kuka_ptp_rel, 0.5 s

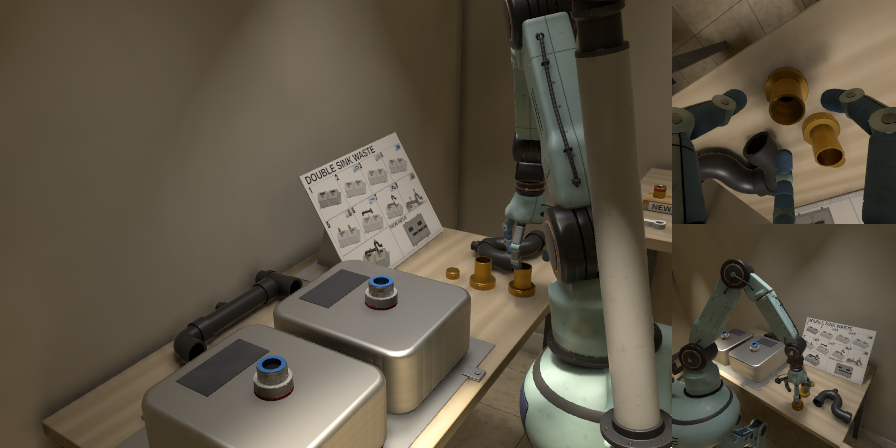R joints 72 25 122 21 31 -108, 100 -392 85, 0 0 -100, 95 31 0, 74, tips 0 -45 147, 39 22 147, -39 23 147. Torso joints 170. Base. Camera -51 947 725, 38 -84 -39, -92 -39 -5

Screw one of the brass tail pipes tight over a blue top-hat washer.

PTP_REL {A1 -0.52, A2 1.32, A3 0.29, A4 1.01, A5 -1.57, A6 -0.66}
GRIP(74.0)
